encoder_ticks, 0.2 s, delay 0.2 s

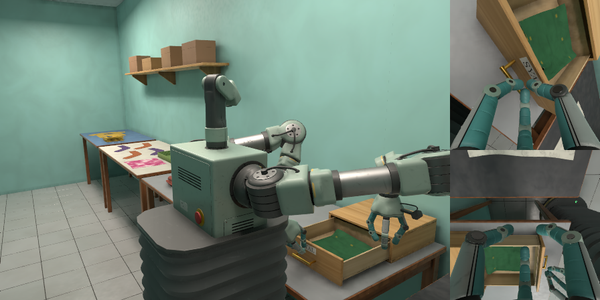R joints 106 48 -112 109 -111 92 61, 474 -256 199, 0 0 -100, -87 50 0, 45, tips 0 -30 147, 26 15 147, -26 15 147. L joints 107 -21 -141 135 -164 95 142, 367 -2 98, 64 0 -77, 77 0 64, 7, tips 0 11 147, 10 -6 146, -10 -6 146. Torso joints 406. Base. Camera -440 -819 691, 51 84 -20, 85 -52 -3
3259,2590,772,3284,790,3098,2740,45,0,-30,147,26,15,147,-26,15,147,3261,1805,445,3580,178,3134,3659,7,0,11,147,10,-6,146,-10,-6,146,406,0,0,2048

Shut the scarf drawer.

3261,2590,772,3284,791,3099,2739,45,0,-31,147,26,15,147,-27,15,147,3258,1822,430,3549,182,3098,3648,7,0,11,147,10,-6,146,-10,-6,147,405,0,0,2048
